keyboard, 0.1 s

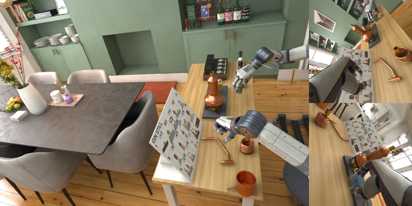R 366 761 1084, -27 95 18, -89 -18 -42, 35, tips 16 21 124, 24 70 125, 6 72 125, -10 42 56, -22 42 51. L 154 687 635, -33 94 10, 10 14 -98, 14, tips 15 -26 124, 16 -67 126, 6 -44 74, -10 -40 66, -21 -39 59. Base. Camera 899, -13 58 81, 98 21 0

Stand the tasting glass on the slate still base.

R> a3 w20 e4 x15 L> x1
